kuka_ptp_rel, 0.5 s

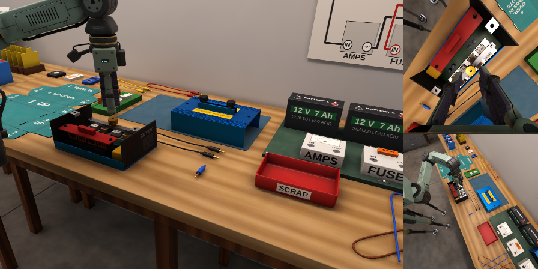R joints -64 101 62 124 64 106 161, 571 -5 916, 0 0 -100, 75 66 0, 36. Torso joints 542. Base. Camera 9 -541 1209, 80 39 -45, 45 -89 3

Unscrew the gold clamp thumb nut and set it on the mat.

PTP_REL {A1 -2.19, A2 0.89, A3 4.74, A4 2.87, A5 1.89, A6 -5.34, A7 1.67}
